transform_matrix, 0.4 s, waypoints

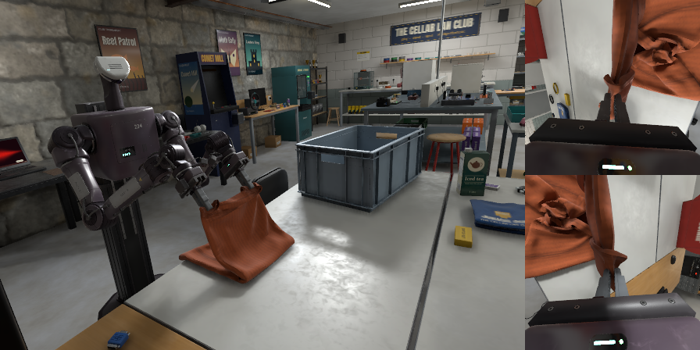R 627 -87 214, 63 0 -78, 78 -1 63, 7. L 628 127 213, 63 -1 -78, -78 1 -63, 7. Base. Camera 1327 -702 589, -58 76 -30, 81 59 -8
right matrix: 0.011 0.777 0.630 0.627 1.000 -0.011 -0.005 -0.087 0.003 0.630 -0.777 0.214; gripper: 0.007
left matrix: -0.015 -0.776 0.630 0.628 -1.000 0.013 -0.008 0.127 -0.002 -0.630 -0.776 0.213; gripper: 0.007
base: 0.000 0.000 0.000

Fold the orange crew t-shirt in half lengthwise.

right matrix: 0.010 0.720 0.694 0.598 1.000 -0.009 -0.005 -0.087 0.003 0.694 -0.720 0.180; gripper: 0.006
left matrix: -0.005 -0.723 0.690 0.599 -1.000 0.005 -0.002 0.128 -0.002 -0.690 -0.724 0.179; gripper: 0.004
